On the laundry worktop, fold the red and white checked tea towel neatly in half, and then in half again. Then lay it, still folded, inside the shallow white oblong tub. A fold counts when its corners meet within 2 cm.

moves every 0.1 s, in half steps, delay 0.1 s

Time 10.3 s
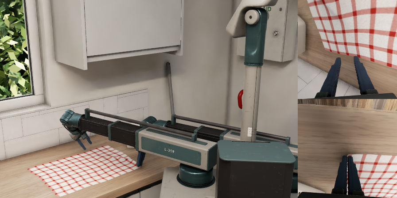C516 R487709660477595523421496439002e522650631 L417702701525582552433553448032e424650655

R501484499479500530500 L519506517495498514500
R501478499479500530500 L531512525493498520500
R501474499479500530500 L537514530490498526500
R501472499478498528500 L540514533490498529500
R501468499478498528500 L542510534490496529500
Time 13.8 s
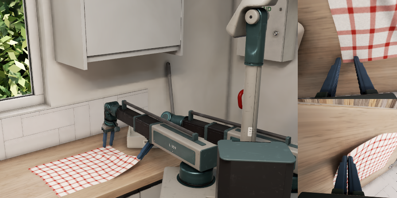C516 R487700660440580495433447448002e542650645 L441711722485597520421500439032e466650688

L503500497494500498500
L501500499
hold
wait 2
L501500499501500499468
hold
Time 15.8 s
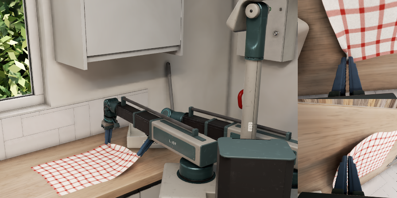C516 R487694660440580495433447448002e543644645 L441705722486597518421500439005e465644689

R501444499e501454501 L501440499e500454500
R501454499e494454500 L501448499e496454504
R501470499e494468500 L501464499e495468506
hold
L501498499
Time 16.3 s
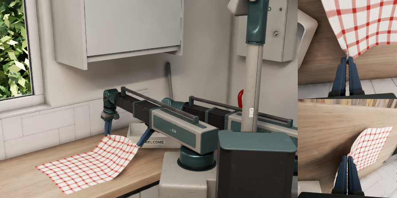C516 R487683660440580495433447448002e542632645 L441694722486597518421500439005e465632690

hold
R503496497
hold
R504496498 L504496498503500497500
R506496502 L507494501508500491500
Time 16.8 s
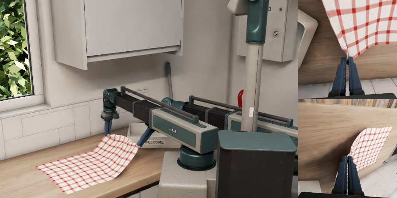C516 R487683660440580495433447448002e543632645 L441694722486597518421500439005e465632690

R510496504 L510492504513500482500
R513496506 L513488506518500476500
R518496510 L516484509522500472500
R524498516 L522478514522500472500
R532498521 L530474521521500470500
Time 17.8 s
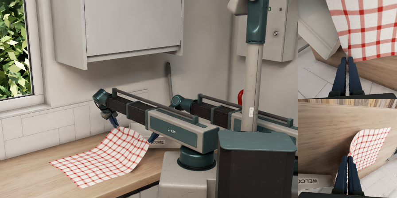C516 R501682671440579495433446449002e554632653 L455684732528582550434554448005e455632681

R550458537479498524500 L543448530523500475500
R544448531476498527500 L535446523523500475500
R525446517476498527500 L515444508521498473500
R501446499477498525500 L489444488520498475500
R470454476483498519500 L458452466517500481500
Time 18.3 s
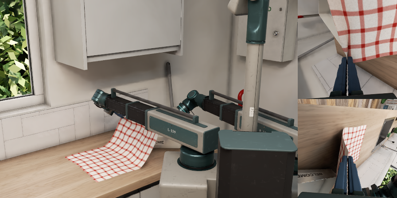C516 R511672679424562479448424461002e570632669 L463672738544562565450577460002e453632680

R447468458488498513500 L436466448512500487500
R433482446495498506500 L424482441
R430494443499498501500 L421494438501498501500
R430502443501498499500 L423502439499498504500
R427506443504498496500 L421508438496500507500
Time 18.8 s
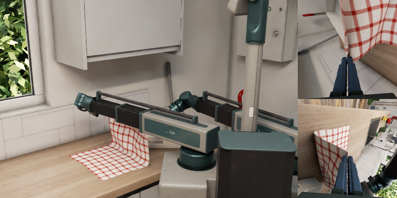C516 R496667668421555473455418466002e562632664 L444667725548554569455583466002e436632666

R427510443505500494500 L421512438495500509500
R426514442505500491500 L421514438493500507500
R427516441506500490500 L423516439492500509500
R424518441508500488500 L421518438492500512500
R430518443509500490500 L427518441492500512500
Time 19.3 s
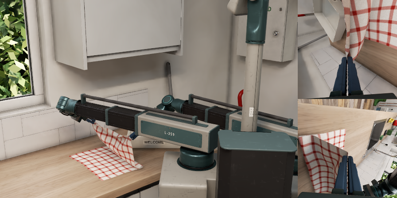C516 R474672651426562476448424461002e539632648 L421672707543562566449577461002e417632652

R439516451508500491500 L436516448492500512500
R454512462507500493500 L451514462492500509500
R470508473504500496500 L469508475495500506500
R488502487503500497500 L485502487
R497498495
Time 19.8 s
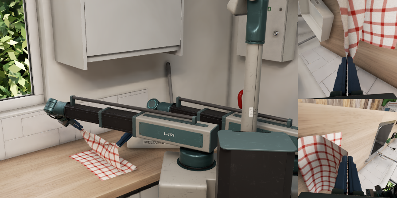C516 R463675642430568479444429457002e528632640 L410676698539568562444571457002e409632647

hold
hold
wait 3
R501502499 L503500497
R501514499e497516503 L503512497e501516499
R501530499e497532503 L501530499e500532500
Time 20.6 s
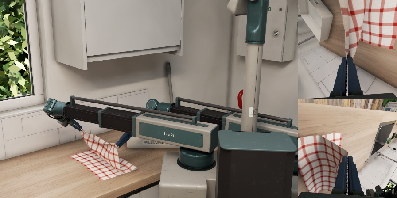C516 R462676642430568479444429457002e527633639 L410676698539568562444571457002e408633647

R501544499e496542502 L503544500e500542503
R501554499e492548500 L503554500e503548505
R503554497e492546500 L501552499e502546504
R503552497e494546500 L501550499e500546503
R501548499e496546502 L501548499503500500500e500546500
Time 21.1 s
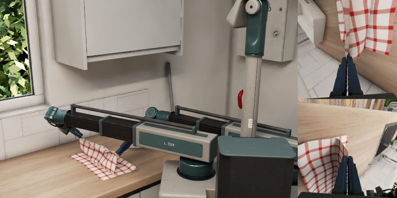C516 R462687642431569480443430457002e526644639 L410687698538569561444570456002e409644647

R501548499e497546503 L501548499e500546500
R503542500e500546503 L501540499e497546497
R503528500e503536503 L501526499e496536496
hold
hold
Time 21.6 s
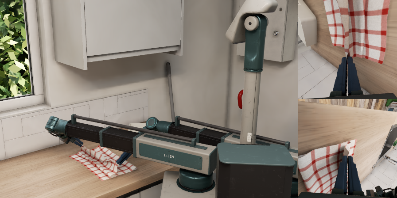C516 R462699642430568479444429457002e527655639 L410699698538568562444571457002e409655647

hold
hold
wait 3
R494498492501500499500 L494498492499498501500
R482504484503500497500 L484502485498498506500
R464512474508500491500 L466514475494500510500
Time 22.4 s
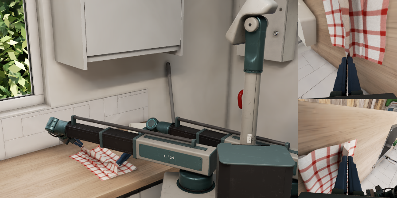C516 R462699642430568479444429457002e526656639 L409699697538569562444570457002e408656647

R453522466512500487500 L456524469488500516500
R453524466515500484500 L454528467486500519500
R460522470512500484500 L460526470486500519500
R473516479508500488500 L472518480488500513500
R482510487505500491522 L484510488492500509510
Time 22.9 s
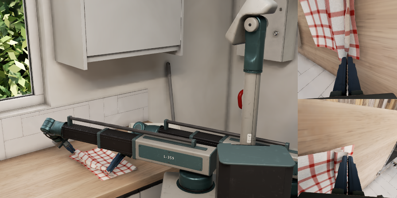C516 R451705634438577486436441451002e512656630 L399705690528579555435558450002e404656644

L494502495
L500498497
hold
L501496499
hold
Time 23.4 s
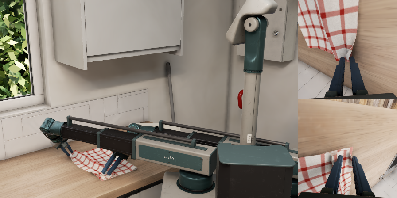C516 R448706632441580488434444450024e508656628 L396707689525581552433554448012e404656645

hold
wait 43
R500496497 L500496497
R495494490500500503500 L494496495
R489492485499502504500 L487496491500502500500
R486494482500502503500 L482496487
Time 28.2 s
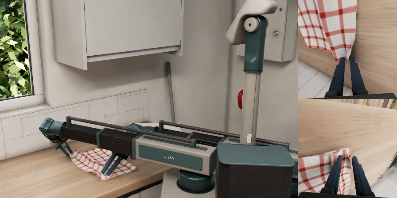C516 R448706631441580488435444450024e508656627 L395707688525582552433554448012e403656644

R485498484501500499500 L481498486499500501500
R483502483501498496500 L481498486
R485504481501498496500 L481496488
R492502488
R498498496 L497496497
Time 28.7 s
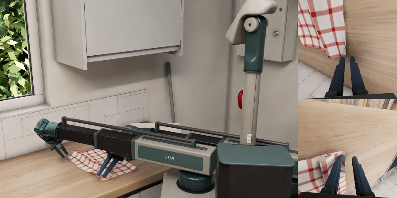C516 R443707627442581488434445449024e503656623 L390708685525582551433553448012e398656642

R501496499500500500500
hold
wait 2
R503492500 L501490499
R503480500e497482500 L501478499e497482500
R501464499e497468500 L501462499e497468500
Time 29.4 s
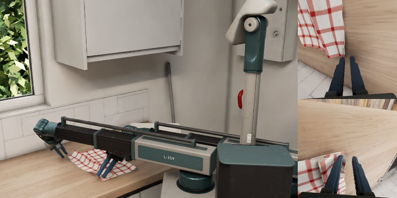C516 R443707627443581488433445449024e502655623 L390708685525582551433553448012e398655642

R501456499e497460500 L503456500e496460502
R501464499e497468500 L503462500e497468500
R503480500e497484500 L501480499e497484500
L501492499
hold
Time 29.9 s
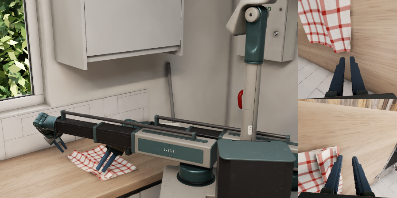C516 R443699627443581488433445449024e502648623 L390700685525582551433553448012e398648642

hold
R501496499
R501498499501500499504
R503504500500498494500
R504510501499496489500
R507516507500496482500
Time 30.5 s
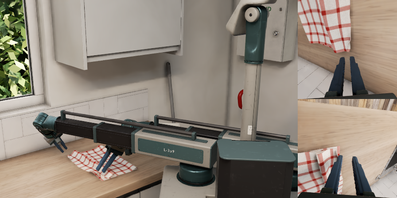C516 R443700627444582488433447449027e502648623 L390700685525582551433553448012e398648642

R510522509500494476500
R510522509498492472500
R509520508498492472500
R506516502498494472500
R503514500497494473500
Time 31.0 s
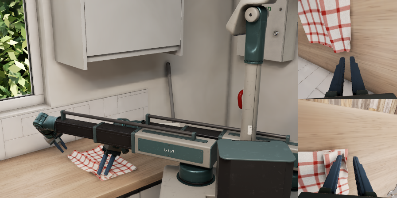C516 R445706629463592485426461445028e492648628 L390700685525582551433553448012e398648642

R503510500497492473500
R503506500497492473500
R501502499497494479500
R500498500498496487500
R503496500500498494500
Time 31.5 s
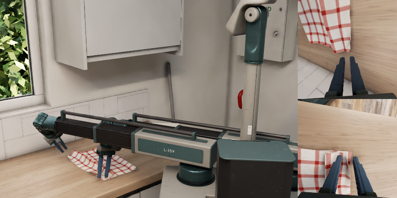C516 R445709629486597481423477441028e478648631 L390700685525582551433553448012e398648642

hold
hold
R501496499
R501496499500500500472
hold
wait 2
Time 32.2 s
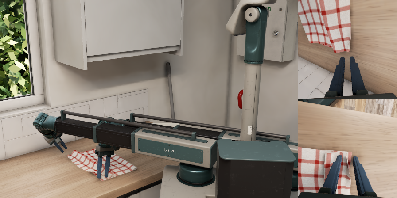C516 R445710629489597481423479440025e476648631 L390700685525582551433553448012e398648642

hold
hold
hold
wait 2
R501492499498502506500
R501490499495502512500
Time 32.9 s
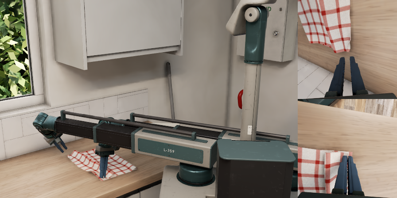C516 R445710629487597480423478441002e477648631 L390700685525582551433553448012e398648642

R504484501491502519500 L503496503500500503500
R504480501489502525500 L502496507502498507505
R507478504489502525500 L501498517502496515500
R512478508491502522500 L500500527504496525510
R515478510491502519500 L501502525502496531500
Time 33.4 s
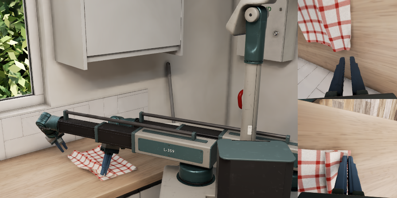C516 R446706630471592473427461444002e486648635 L389701687518583553430548448016e401648643

R518476510491502519500 L501502520499494531505
R519474512491502519500 L503502511496494531500
R519474512491500519500 L506502505493494529503
R515482510 L508502497490496529500
R509490505498500506500 L511502491488496529500
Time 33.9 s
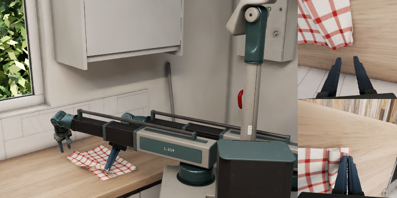C516 R451701634456583466434445449002e499648641 L390703691492586550422526443030e416648647

R506494502 L516502482485496526500
L520502478483496522500
L516500479485496516500
L513498485489498512500
hold
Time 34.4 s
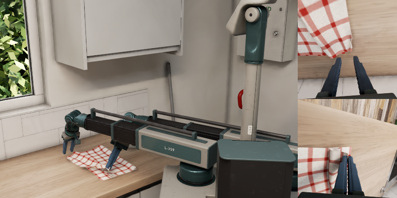C516 R451700634455583466435444449002e501648642 L394704687473589538421502439030e431648650

L504496496
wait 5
L503496500
hold
hold
hold
L502498489497500497496
L502504480494500495500
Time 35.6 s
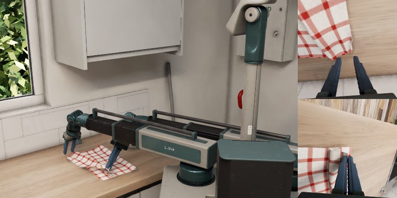C516 R451700634455583466435444449002e501648642 L394705687472589536421500439030e433648650

L502510480487500491500
L501514484482500487500
L501514493481500486500
L501512496481500486500
L503510500481500486500
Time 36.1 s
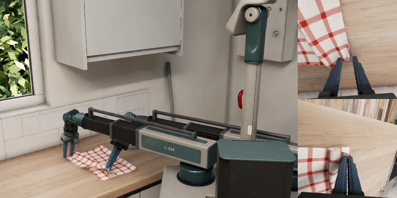C516 R451700634455583466435444449002e501648642 L394709683482595524421500439026e428648653

L503506500481500486500
L501504499485500490500
L501500499490500494500
hold
hold
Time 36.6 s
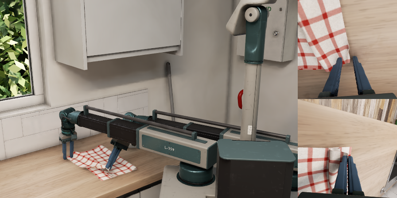C516 R451700634455583466435444449002e501648642 L394711683491599511421500439026e421648661

hold
hold
L501494499500500500474
hold
hold
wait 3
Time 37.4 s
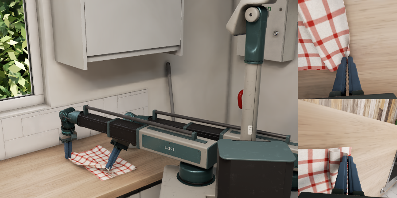C516 R451700634455583466435444449002e501648642 L394711683492599511421500439002e421648662

hold
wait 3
L501494499505500494500
L501494499511500488500
L501492499516500482500
R501494499500502503500 L503486500520500478500
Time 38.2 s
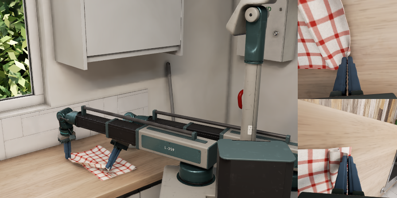C516 R451700634455583466435444449002e501648642 L394710683499599517421510439002e417648659

R501492499502504504500 L500480500523500475500
R501490499502504507500 L501476501524500473500
R503490497503504508500 L504472504524498473500
R503488500502506510500 L509468508525498474500
R503484500502506513500 L515462513526498477500
